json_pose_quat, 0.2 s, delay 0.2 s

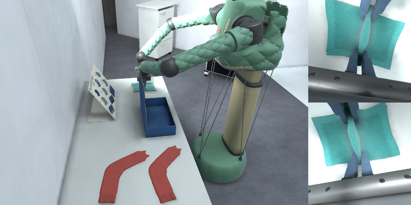R 701 -283 49, 0 30 -96, 100 1 0, 10. L 700 -193 50, 0 -29 -96, -100 0 0, 10. Base. Camera 880 1547 1013, -13 -83 -55, -99 15 0
{"right": {"position": [0.701, -0.283, 0.049], "rotation": [0.106, -0.696, -0.703, -0.106], "gripper": 0.010}, "left": {"position": [0.700, -0.193, 0.050], "rotation": [0.105, 0.701, -0.698, 0.105], "gripper": 0.010}, "base": [0.000, 0.000, 0.000]}

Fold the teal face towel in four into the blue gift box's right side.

{"right": {"position": [0.693, -0.271, 0.132], "rotation": [0.099, -0.695, -0.703, -0.111], "gripper": 0.005}, "left": {"position": [0.692, -0.181, 0.133], "rotation": [0.099, 0.700, -0.699, 0.109], "gripper": 0.006}}
